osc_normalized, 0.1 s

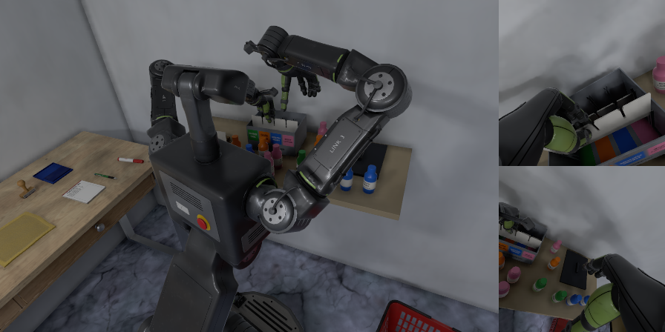R 361 -21 363, 0 0 -100, 100 0 0, 96, tips 15 -12 123, 21 106 124, 4 106 125, -13 107 122, -28 104 102. L 541 240 135, 12 -10 -99, -94 -32 -8, 0, tips 15 -38 124, 24 -52 126, 7 -53 125, -10 -42 59, -22 -40 54. Base. Camera -358 -537 797, 55 58 -60, 66 -74 -10

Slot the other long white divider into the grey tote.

[0.000, 0.000, 0.000, 0.000, 0.000, 0.000, -1.00, 0.000, 0.000, 0.000, 0.000, 0.000, 0.000, 0.000, 0.000, 0.000, 0.000, 0.000, 0.000, 0.000, 0.000, 0.000, -0.005, 0.001, -0.049, -0.002, 0.021, 0.000, 1.00, 0.000, 0.000, 0.000, 0.000, 0.000, 0.000, 0.000, 0.000, 0.000, 0.000, 0.000, 0.000, 0.000, 0.000, 0.000, 0.000, 0.000, 0.000]
